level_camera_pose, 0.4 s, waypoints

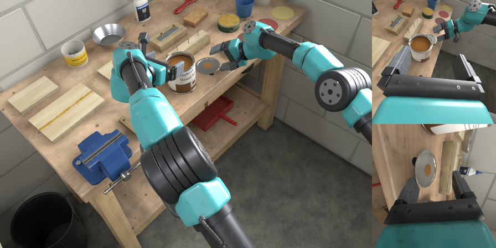R 60 904 1019, -83 50 25, -48 -86 16, 74. L -114 714 801, 48 36 80, 86 -1 -51, 94. Camera 1805, -6 79 62, 100 7 0
R515726505417550525452414516074 L472679450548536580586499449094

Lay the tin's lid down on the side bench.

R520722503417550525452414516074 L471679450
